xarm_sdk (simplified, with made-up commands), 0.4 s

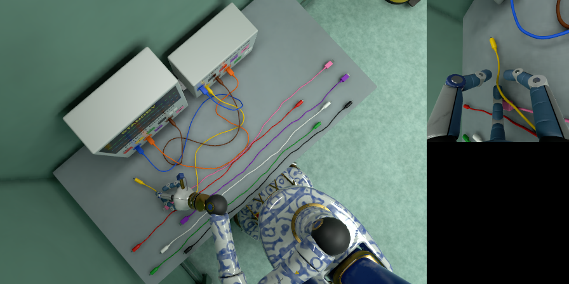R 504 340 44, 61 53 -59, -45 -38 -81, 25, tips 0 -20 146, 17 10 146, -18 10 146. Base. Camera 454 125 1274, 6 -5 -100, -66 -75 0
arm.set_servo_cartesian([504.1, 339.9, 44.3, -125.9, 0.6, -49.2])
arm.set_gripper_position(147)
arm.move_thumb(0.0, -20.5, 146.0)
arm.move_index(17.1, 9.9, 145.7)
arm.move_middle(-18.0, 10.2, 145.8)
base.move(0.0, 0.0, 0.0)

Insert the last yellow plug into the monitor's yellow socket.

arm.set_servo_cartesian([539.1, 368.8, 49.6, -126.0, 0.2, -60.8])
arm.set_gripper_position(109)
arm.move_thumb(0.0, -18.7, 145.5)
arm.move_index(14.8, 8.7, 145.6)
arm.move_middle(-15.7, 8.9, 145.8)
